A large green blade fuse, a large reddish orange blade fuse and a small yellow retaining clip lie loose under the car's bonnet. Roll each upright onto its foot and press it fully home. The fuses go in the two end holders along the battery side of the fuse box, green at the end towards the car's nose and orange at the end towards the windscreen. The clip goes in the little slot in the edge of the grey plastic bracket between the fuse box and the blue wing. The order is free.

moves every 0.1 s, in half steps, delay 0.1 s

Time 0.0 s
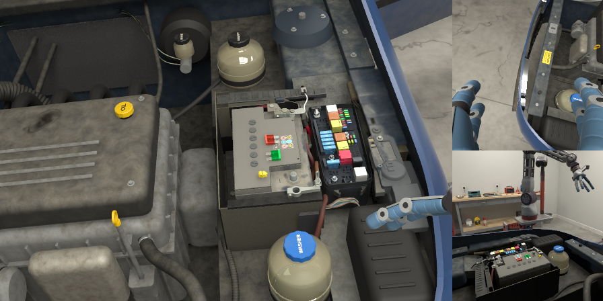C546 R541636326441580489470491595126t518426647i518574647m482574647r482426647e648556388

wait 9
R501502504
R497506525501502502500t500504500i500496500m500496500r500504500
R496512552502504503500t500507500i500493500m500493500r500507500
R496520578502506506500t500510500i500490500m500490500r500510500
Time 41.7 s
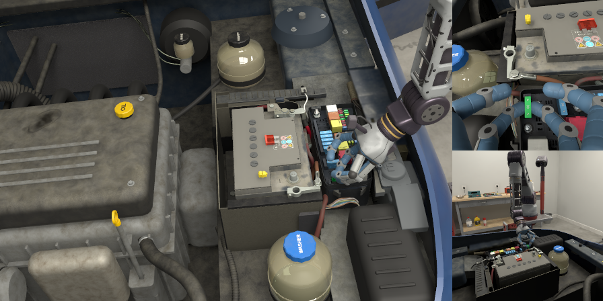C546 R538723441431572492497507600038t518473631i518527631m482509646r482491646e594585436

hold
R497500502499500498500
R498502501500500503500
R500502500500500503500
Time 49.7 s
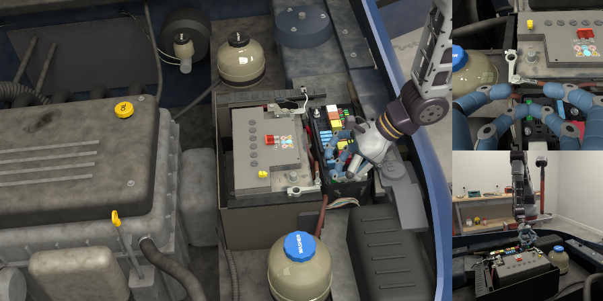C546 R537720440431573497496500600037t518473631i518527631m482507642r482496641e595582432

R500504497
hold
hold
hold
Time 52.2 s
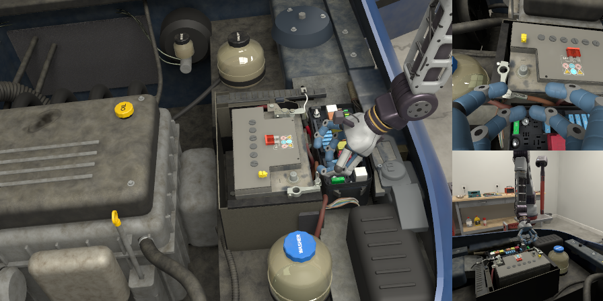C546 R530714445434575507495485599049t518465638i518530631m482511635r482489635e596578424

R436486541519504472500t500500498i500498500m500511498r500489498
R452492530509504480500t500501497i500497500m500510499r500490499
R474498516504504489500t500502497
R486500511502502493500t500502496i500498500m500503500r500497500
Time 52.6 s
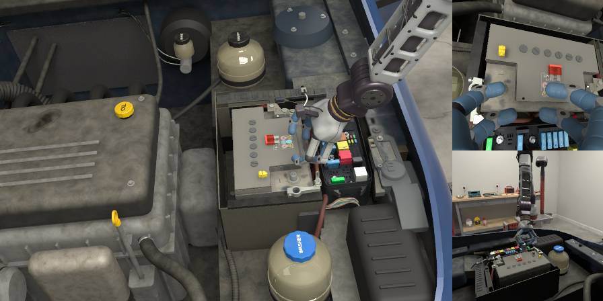C546 R518711453448583519493474596049t518464637i518529631m482524631r482476631e594578419

R486502508501502494500t500503496
R486500511501502494500t500503496
R486500514501502494500
R487500516502504493500t500502499
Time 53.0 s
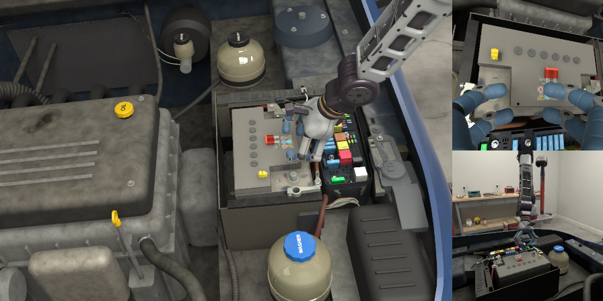C546 R515711455452585520493473596043t518468632i518527631m482527631r482473631e592579419

R486500511501502494500t500502500
R485500507501502494500t500503500
R485500507498500494500t500503500
R478502517497502490500t500503500
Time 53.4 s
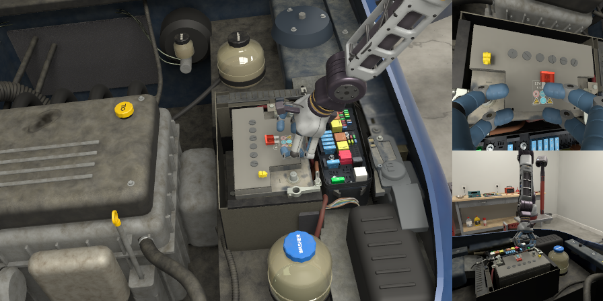C546 R512711457456587522494473596041t518470631i518527631m482527631r482473631e590581420

R456508535491506482500
R441514545486508476500
R440518543480506475500
R452520536478504479500
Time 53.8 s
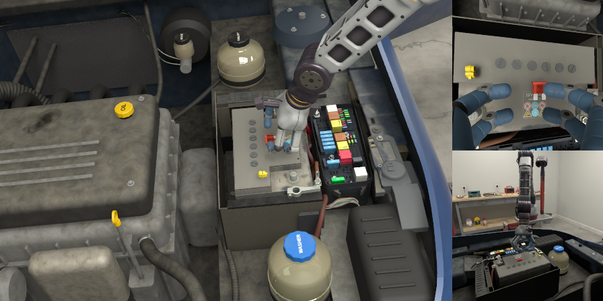C546 R504712463468593518494479598038t518473631i518527631m482527631r482473631e584587423

R464522526478502485500
R477520516480502488500
R487518510484502492500
R494516505489500496500
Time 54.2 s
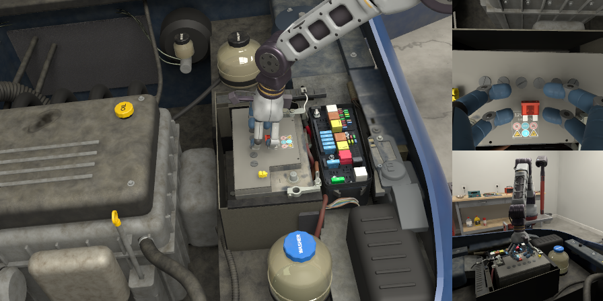C546 R496717469481598503495496600038t518473631i518527631m482527631r482473631e575600431

R498508501
hold
R500498500500500500500
hold
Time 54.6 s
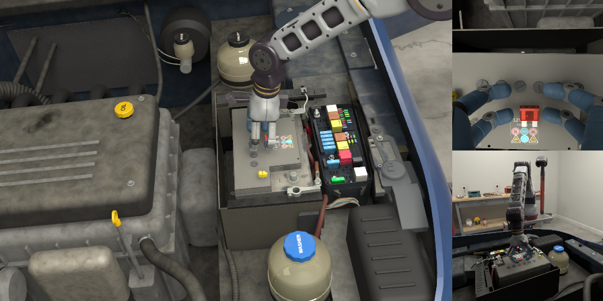C546 R496719469483598498495501600038t518473631i518527631m482527631r482473631e574603433

hold
R501502502
R502506503503504500500
R504508505
R501508502
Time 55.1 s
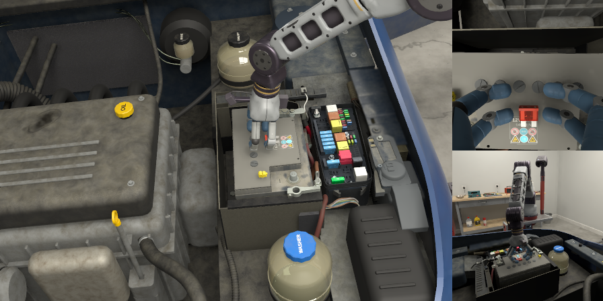C546 R496719470483599499496500600038t518473631i518527631m482527631r482473631e574603433

R501510502
R500512500
R500510500
R500506500
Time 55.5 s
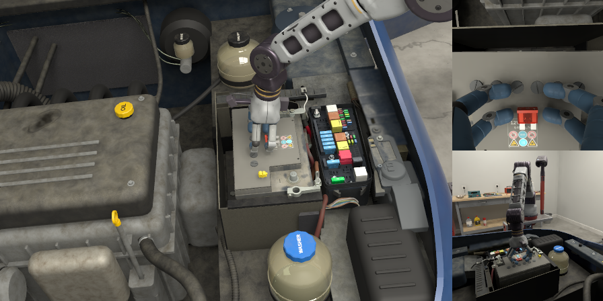C546 R496721470483598500496500600038t518473631i518527631m482527631r482473631e573604433

R500504500
R500504500
R500500500
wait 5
Ri500499500m500499500r500501500
R499500498500502503500t500504500i500496500m500495500r500505500
Ri500495500
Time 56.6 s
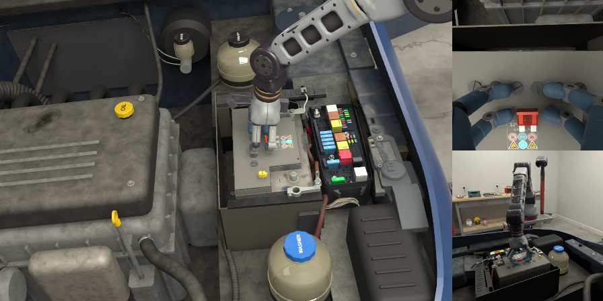C546 R496722470483598500496500600038t518473631i518527630m482527631r482473631e573604434

R499502498500500500500t500504500i500495500m500495500r500505500
Rt500503500i500495500m500495500r500505500
Ri500495500m500495500r500505500
R500500500t500503500i500495500m500500501r500500501
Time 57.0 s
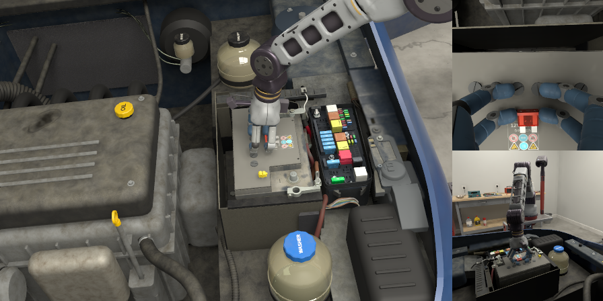C546 R496722470482598500497500600028t518477631i518522630m482522631r482478630e573604433

Rt500503500i500495500m500501500r500499500
Rt500504499i500495500
Rt500504499i500495500
Rt500504500i500495500
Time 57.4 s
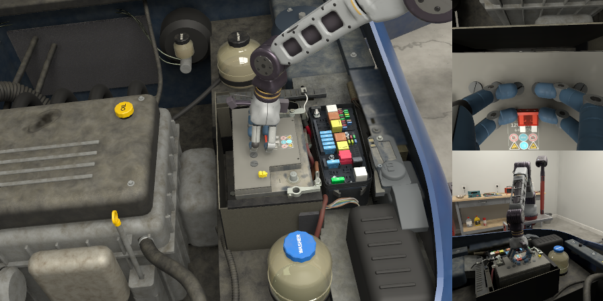C546 R496722470482598500497500600019t518481631i518516630m482522631r482478631e573604433

Ri500495500
Rt500503500i500495500
Rt500503500i500495500
Ri500495500
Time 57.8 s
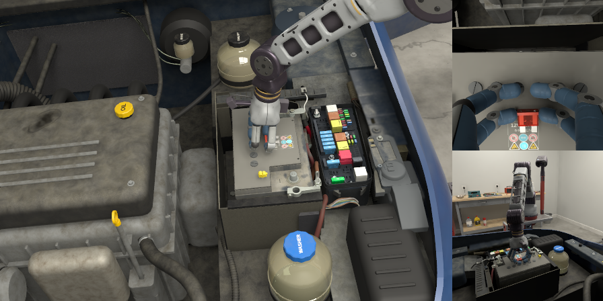C546 R496722470482598500497500600009t518485631i518511631m482522631r482478631e573604433

Rt500502500i500495500
Rt500503500
hold
Rt500503500
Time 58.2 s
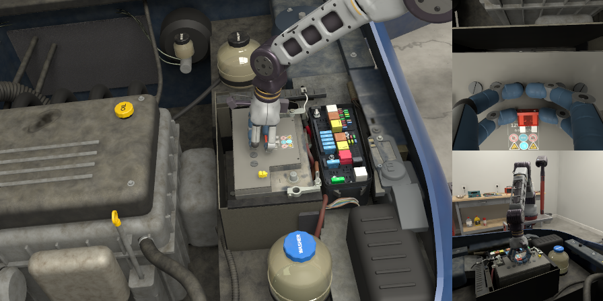C546 R496722470482598500497500600001t518488631i518505631m482522631r482478631e573604433

Rt500503500
hold
Rt500503500
Rt500503500
Rt500503500
Rt500504500
Rt500499499i500498499m500498500r500502500
Rt500500498i500495498m500496499r500504499
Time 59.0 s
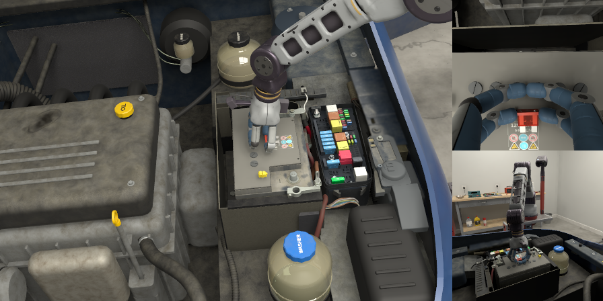C546 R496722470482598500497500600000t518493632i518506632m482522631r482478631e573604433

Ri500495497
Rt500502498
R500498500
R504486502500500503500
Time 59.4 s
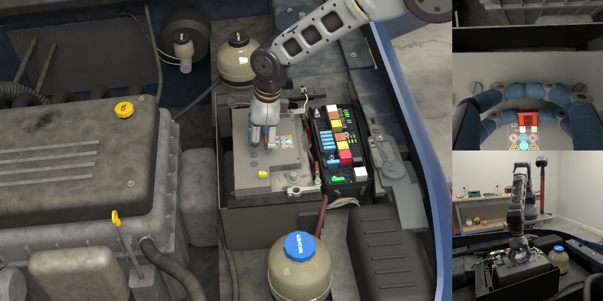C546 R496722470482598500497500600000t518492631i518504630m482521631r482479631e573604433

R510470503501502504500
R518464506502510509500
R523468510498520514500
R527476514497528518500
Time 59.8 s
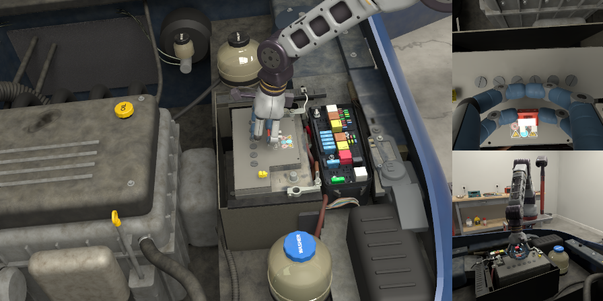C546 R498716470477597501502499600000t518492630i518504630m482521631r482479631e577600433

R528482513497532518500
R530486512499534518500t500501499
R530488512501534517500
R530492512501534517500i500498498
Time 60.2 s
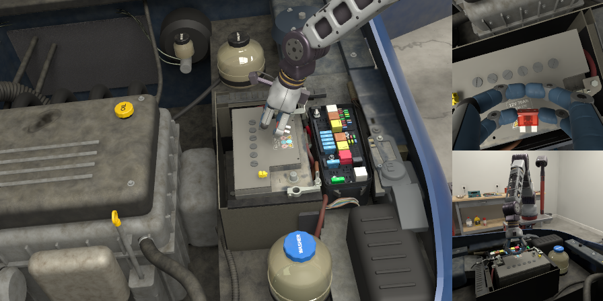C546 R504712473465593506525503597000t518491630i518504630m482521631r482479631e584592433

R531494513502534516500
R533494512504534515500
R532496511504534515500
R529498510504530512500
